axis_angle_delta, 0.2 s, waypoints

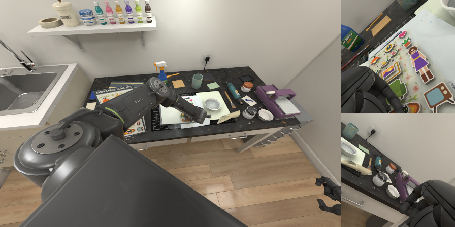R 378 -380 234, 28 9 -95, 91 28 30, 22, tips 14 15 90, 14 63 92, 6 37 62, -8 34 55, -18 33 50. L 562 151 18, 0 0 -100, -66 -75 0, 0, tips 14 -33 91, 16 -43 91, 6 -36 62, -9 -34 55, -18 -33 50. Base. Head 31 54. Camera 114 36 701, 50 30 -81, 52 -85 0

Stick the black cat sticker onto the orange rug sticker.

right position: 0.1 0.1 0.0; rotation: -0.05 0.54 0.84 0.3; gripper: 2.3; thumb: 0.0 0.0 0.0; index: 0.0 0.0 0.0; middle: 0.0 0.0 0.0; ring: 0.0 0.0 0.0; little: 0.0 0.0 0.0
left position: -0.1 0.1 -0.5; rotation: 0.07 0.99 -0.08 0.1; thumb: 0.1 -0.6 -0.3; index: 0.1 0.5 -0.3; middle: 0.0 0.0 -0.2; ring: 0.0 0.0 -0.2; little: 0.0 0.0 -0.2
base: 0.0 -0.1 0.0
head: -0.1 -0.1
